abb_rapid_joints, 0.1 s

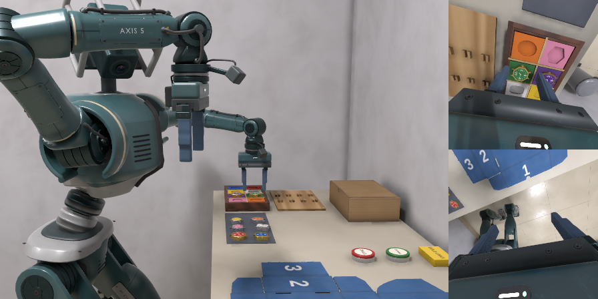R joints 7 127 18 118 134 -93 32, 306 -326 1114, 0 0 -100, 0 -100 0, 110. L joints 86 83 -92 111 88 -85 -54, 378 413 863, 0 0 -100, -99 -14 0, 56. Torso joints 329. Base. Camera 463 -1136 1246, -12 98 -16, 99 12 -1
T_ROB_R: MoveAbsJ [7.0,126.5,17.9,117.7,133.7,-92.5,32.3], vmax, fine, tool0;
T_ROB_R: g_MoveTo 110.0;
T_ROB_L: MoveAbsJ [86.2,83.3,-92.2,111.0,87.6,-84.8,-54.4], vmax, fine, tool0;
T_ROB_L: g_MoveTo 56.4;
Set_torso [329.1];
Set_base [0.0,0.0,0.0];

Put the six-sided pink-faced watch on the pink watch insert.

T_ROB_R: MoveAbsJ [7.0,126.6,17.8,117.7,133.7,-92.5,32.3], vmax, fine, tool0;
T_ROB_L: MoveAbsJ [91.5,79.5,-97.7,117.2,87.6,-84.5,-44.6], vmax, fine, tool0;
